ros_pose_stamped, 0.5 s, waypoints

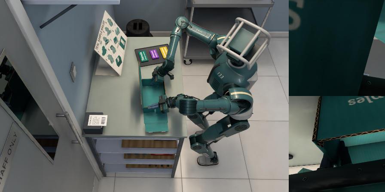R 514 -102 39, 51 0 -86, -8 100 -5, 14. L 523 128 66, 93 7 -37, -7 100 -1, 2. Base. Camera 517 1005 1438, 3 -58 -82, -100 -3 -1
right_pose: {position: {x: 0.5144, y: -0.1024, z: 0.0394}, orientation: {x: -0.046, y: 0.964, z: -0.014, w: 0.261}}
right_gripper: {position: 0.0139}
left_pose: {position: {x: 0.5232, y: 0.1277, z: 0.0660}, orientation: {x: -0.033, y: 0.827, z: 0.018, w: 0.562}}
left_gripper: {position: 0.0021}
base: {forward: 0.0000, left: 0.0000, turn_left: 0.000}

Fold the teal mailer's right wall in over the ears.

right_pose: {position: {x: 0.5158, y: -0.1049, z: 0.0273}, orientation: {x: -0.047, y: 0.965, z: -0.018, w: 0.259}}
right_gripper: {position: 0.0089}
left_pose: {position: {x: 0.5245, y: 0.1271, z: 0.0628}, orientation: {x: -0.032, y: 0.822, z: 0.019, w: 0.569}}
left_gripper: {position: 0.0001}
base: {forward: 0.0001, left: -0.0001, turn_left: 0.000}
